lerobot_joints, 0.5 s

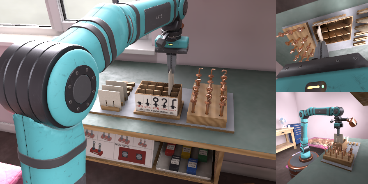R joints 14 9 88 0 83 -8, 730 -162 196, 0 0 -100, 9 100 0, 2. Base. Camera -90 -241 613, 82 21 -53, 21 -98 -6
{"j1.pos": 13.6, "j2.pos": 8.8, "j3.pos": 87.8, "j4.pos": -0.1, "j5.pos": 83.2, "j6.pos": -8.4, "grip.pos": 2, "forward.pos": 0.0, "left.pos": 0.0, "turn_left.pos": 0.0}

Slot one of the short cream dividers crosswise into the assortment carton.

{"j1.pos": 13.5, "j2.pos": 9.4, "j3.pos": 94.1, "j4.pos": -0.1, "j5.pos": 76.2, "j6.pos": -8.3, "grip.pos": 0, "forward.pos": -0.1, "left.pos": 0.2, "turn_left.pos": 0.0}
